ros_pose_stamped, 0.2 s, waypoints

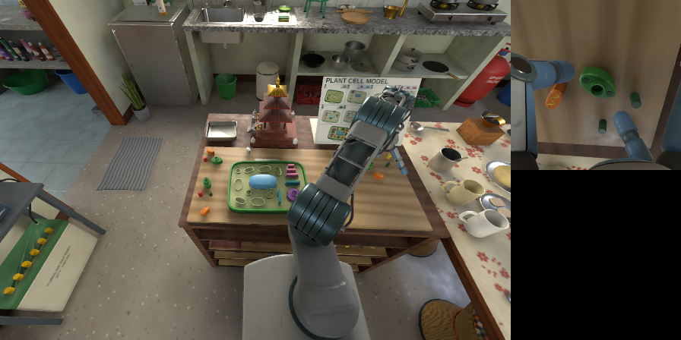R 580 -340 61, -10 -8 -99, 65 -76 0, 67, tips 0 -43 157, 124 0 139, 0 43 157, -124 0 138. Base. Camera 14 163 741, 60 0 -80, 0 -100 0
pose: {position: {x: 0.5800, y: -0.3403, z: 0.0610}, orientation: {x: 0.937, y: 0.343, z: -0.062, w: 0.020}}
gripper: {position: 0.0671}
thumb: {thumb_x: 0.0000, thumb_y: -0.0431, thumb_z: 0.1571}
index: {index_x: 0.1236, index_y: 0.0000, index_z: 0.1385}
middle: {middle_x: 0.0000, middle_y: 0.0430, middle_z: 0.1575}
ring: {ring_x: -0.1238, ring_y: 0.0000, ring_z: 0.1384}
base: {forward: 0.0000, left: 0.0000, turn_left: 0.000}

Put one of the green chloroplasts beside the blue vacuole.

pose: {position: {x: 0.5806, y: -0.3404, z: 0.0386}, orientation: {x: 0.937, y: 0.343, z: -0.061, w: 0.022}}
gripper: {position: 0.0549}
thumb: {thumb_x: 0.0000, thumb_y: -0.0371, thumb_z: 0.1571}
index: {index_x: 0.1237, index_y: 0.0000, index_z: 0.1381}
middle: {middle_x: 0.0000, middle_y: 0.0356, middle_z: 0.1575}
ring: {ring_x: -0.1231, ring_y: 0.0000, ring_z: 0.1391}
base: {forward: 0.0002, left: 0.0000, turn_left: -0.001}
